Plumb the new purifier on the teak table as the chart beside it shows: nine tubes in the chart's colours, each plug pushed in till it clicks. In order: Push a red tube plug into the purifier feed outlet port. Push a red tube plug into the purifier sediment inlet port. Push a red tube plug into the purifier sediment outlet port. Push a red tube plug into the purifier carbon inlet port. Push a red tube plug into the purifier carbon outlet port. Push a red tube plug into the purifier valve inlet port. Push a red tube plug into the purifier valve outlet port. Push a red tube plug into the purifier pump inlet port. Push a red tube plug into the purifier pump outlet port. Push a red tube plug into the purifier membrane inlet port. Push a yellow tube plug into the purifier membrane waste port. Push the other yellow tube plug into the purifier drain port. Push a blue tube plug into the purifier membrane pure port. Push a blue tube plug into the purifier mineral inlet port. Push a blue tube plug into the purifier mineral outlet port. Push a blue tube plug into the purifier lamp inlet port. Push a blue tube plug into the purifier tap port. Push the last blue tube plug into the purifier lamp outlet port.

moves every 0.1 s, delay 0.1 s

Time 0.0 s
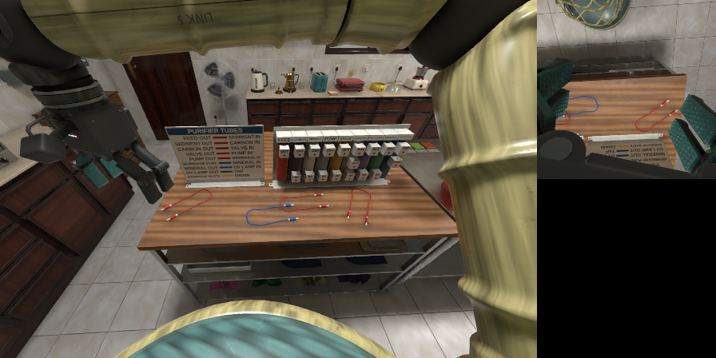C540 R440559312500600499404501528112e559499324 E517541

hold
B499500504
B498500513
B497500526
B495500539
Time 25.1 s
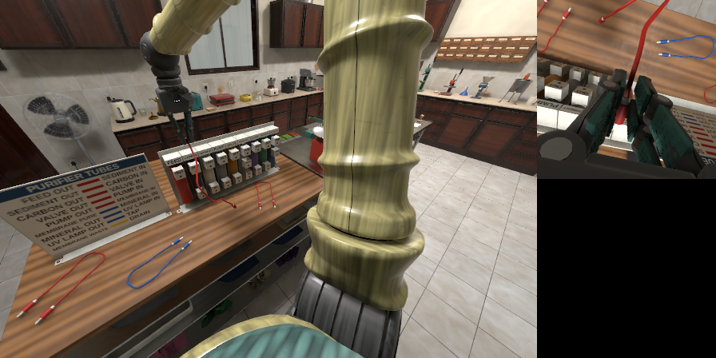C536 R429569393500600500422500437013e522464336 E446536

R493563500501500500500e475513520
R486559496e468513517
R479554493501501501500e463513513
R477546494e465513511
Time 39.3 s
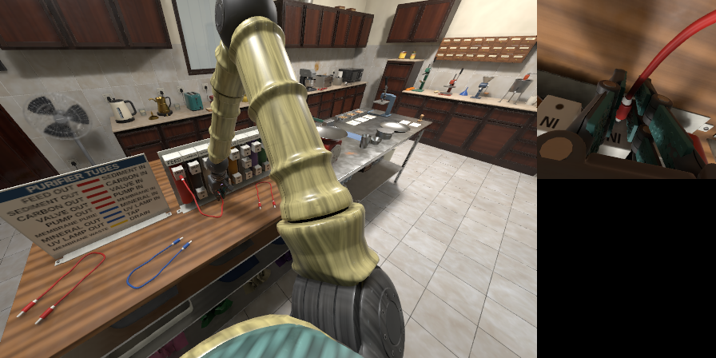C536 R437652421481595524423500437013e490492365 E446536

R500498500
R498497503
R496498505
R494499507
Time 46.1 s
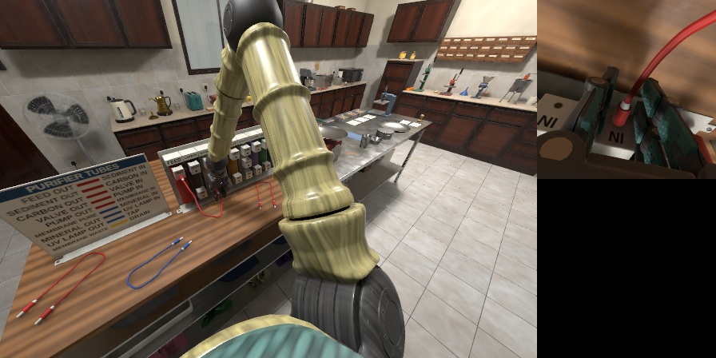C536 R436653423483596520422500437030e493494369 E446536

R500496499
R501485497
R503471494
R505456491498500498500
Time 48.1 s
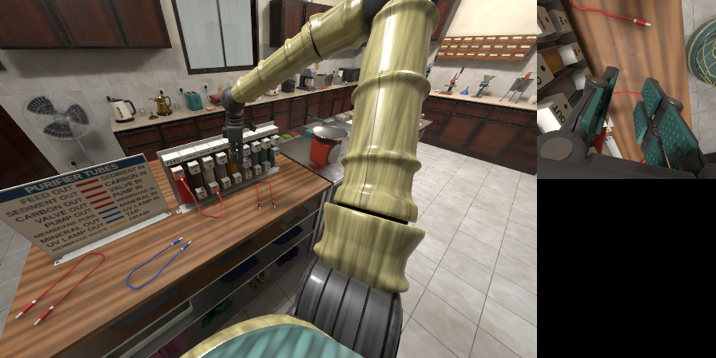C536 R468599420496600498521499402030e554481358 E446536

R522499501501470499500e477477476
R524500503501469499500e482483481
R527502506501469499500e485487485
R528504507500469499500e488489487
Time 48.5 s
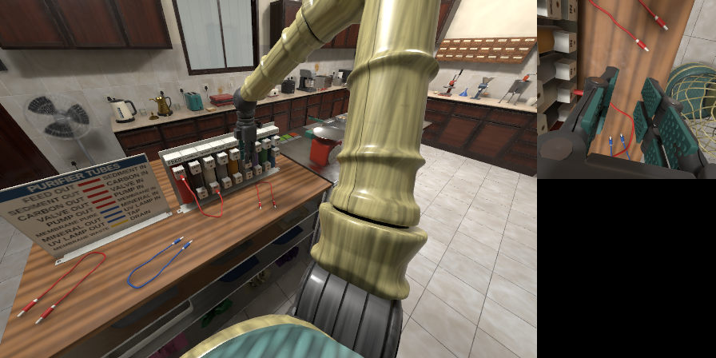C536 R479599424497600499563500422030e547473351 E446536

R526502505500469499500e489491488
R524500503501470499500e490492489
R524500502501469499500e491493490
R525501503501469499500e492494491
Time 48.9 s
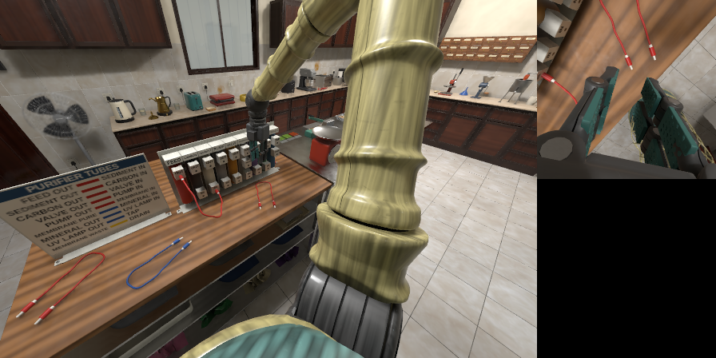C536 R489600426499600498589500454030e545470347 E446536

R526503505501469499500e494495493
R526509505501470500500e499499499
R524517504501471500500e504504506
R519535503501477499500e504512519
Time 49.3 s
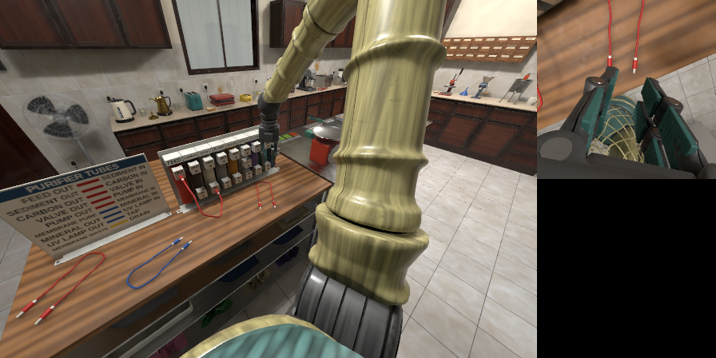C536 R502604428499600500600501505030e544469345 E446536

R512553503500485499500e501520531
R505562502500492500500e494524536
R501562500
R500556498
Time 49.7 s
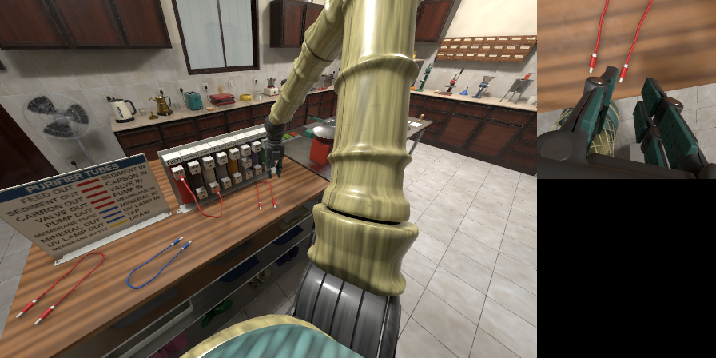C536 R505630429500600499598501520030e542479360 E446536

R499549498
R499539499
R500529499
R500515499
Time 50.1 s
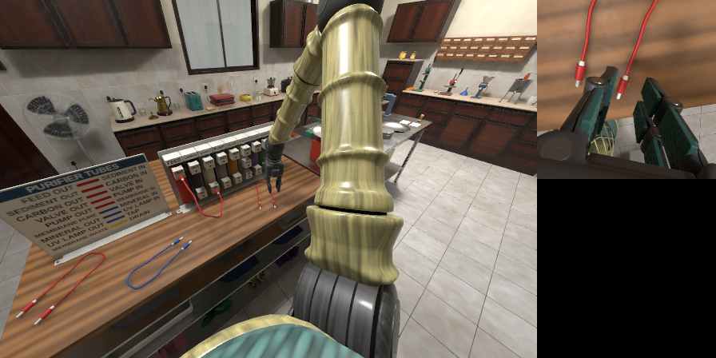C536 R506648429500600499598500519030e537489371 E446536

hold
hold
hold
hold
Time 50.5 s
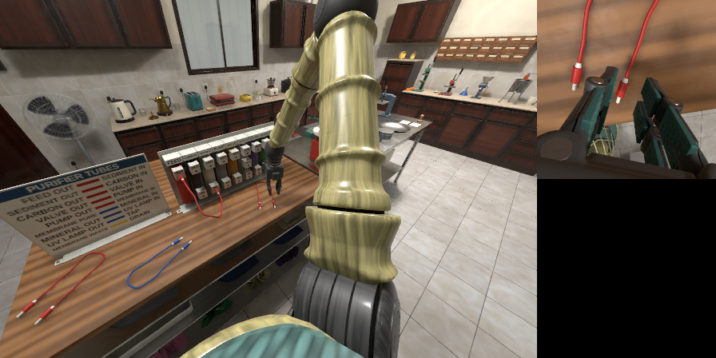C536 R505649429500600500598500519030e537489372 E446536

R500513499500501500496
R500525498500502500500e485514514
R500531498500502499500e487518517
R500529499501502499500e499520517
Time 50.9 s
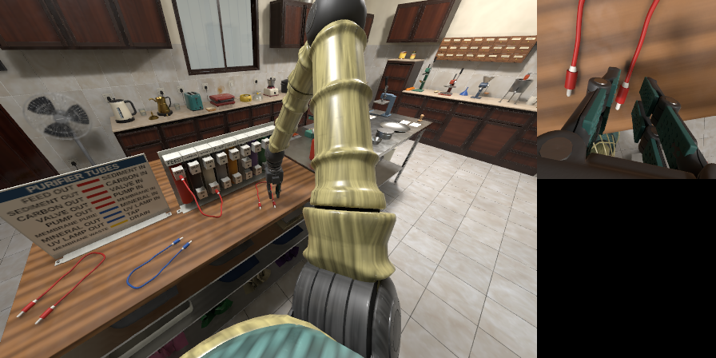C536 R506658428500600499599500517026e533495377 E446536

R501524499e502517515
R501518499e498513511
R499509499e497507505
Re499502501
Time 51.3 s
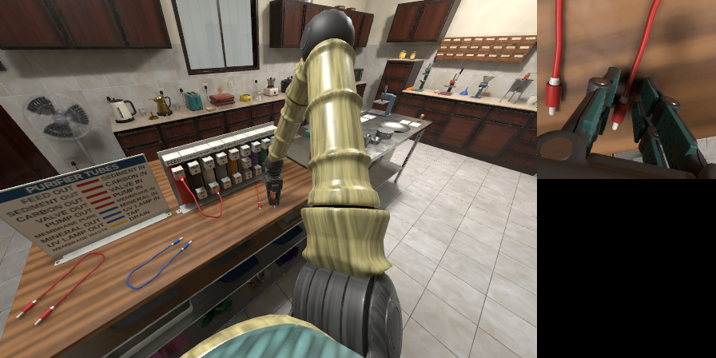C536 R506666428501600500599499516026e533500381 E446536

hold
hold
R500501500500500500474
hold
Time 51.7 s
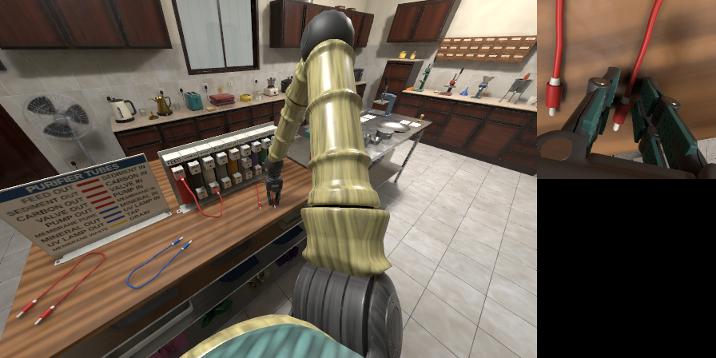C536 R506666428500600500599500516024e533500382 E446536

hold
R501500500500500500500
hold
hold
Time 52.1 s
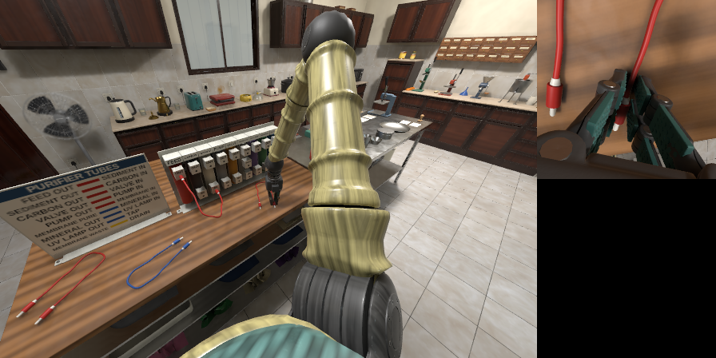C536 R506666428500600500599500516013e534501382 E446536

hold
R500486500
R500470501
R499453502e511472475
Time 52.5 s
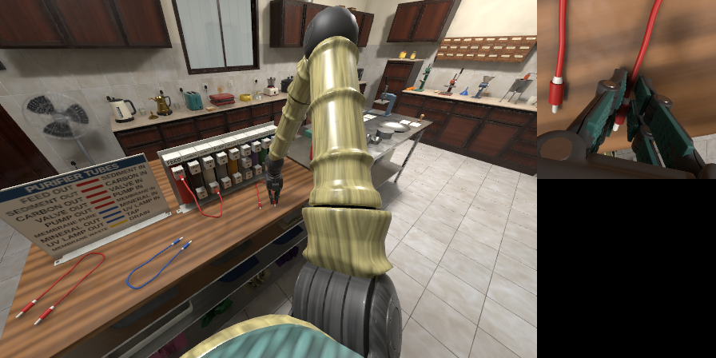C536 R506660428500600500599500516013e536496378 E446536

R498442502e513468469
R498436503e517467465
R499435503e518470465
R499435504499501500500e517472465
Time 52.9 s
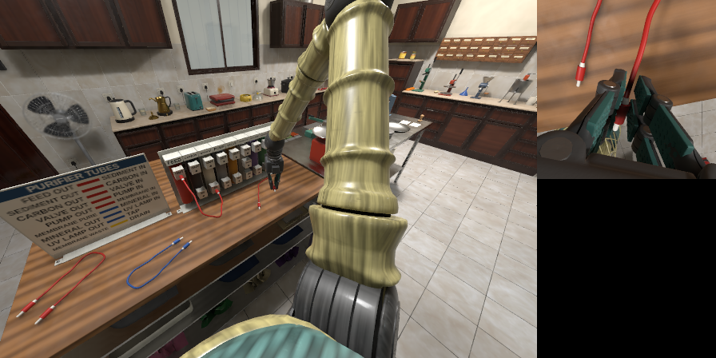C536 R505634430500600500599500516013e543482364 E446536

R498434504500502500500
R496434502500505500500
R493434500499510500500e490474463
R488437499499517500500e471473462
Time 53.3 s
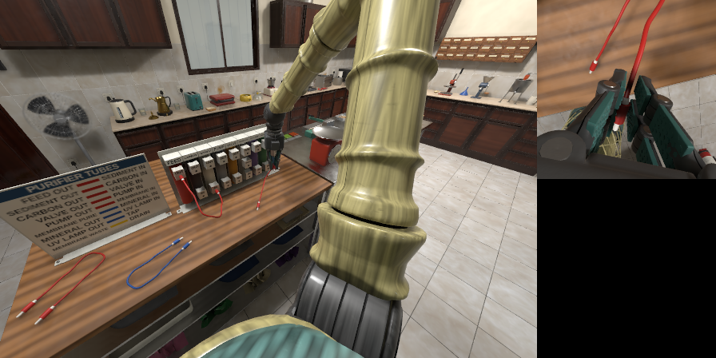C536 R503605431499600500600501507013e545471347 E446536

R482441497500523499500e466476464
R480453495500528499500e463481469
R480465494500530500500e458486474
R480476494499530501500e445490475
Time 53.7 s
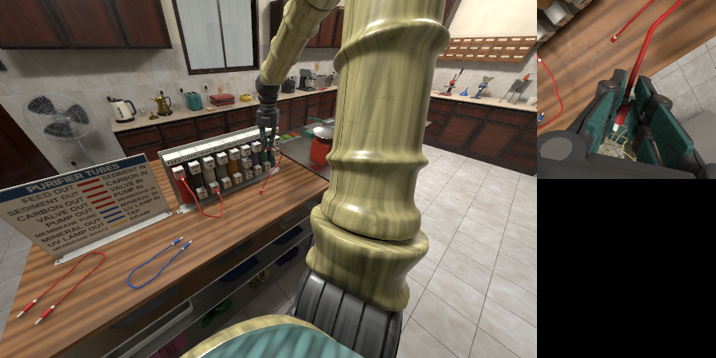C536 R497585430500600501596500473013e535463336 E446536

R480481493499530500500e440493475
R479482492500531500500e436498475
R480482492500531500500e441501475
R480482492500530500500e453503478
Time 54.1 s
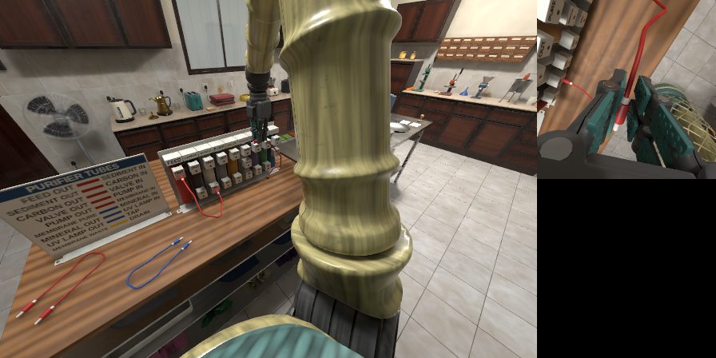C536 R487576426500600500569500428013e503460321 E446536

R481482493500530500500e460503480
R481482493500530500500e462505481
R480483492500530500500e463507482
R480483491500530500500e464509482
